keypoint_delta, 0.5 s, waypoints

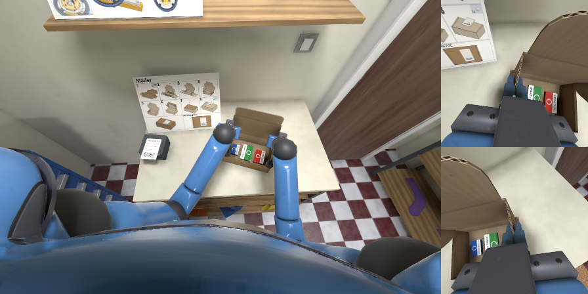R 259 660 408, 21 75 63, 95 0 -31, 6. L 54 660 470, 17 75 64, 97 0 -26, 6. Base. Head 8 60. Camera 824, 1 87 49, 100 -1 0

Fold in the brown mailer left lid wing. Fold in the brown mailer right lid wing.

R481584430523405562514406566 L478584432514405564523405562 B500500500 E500500
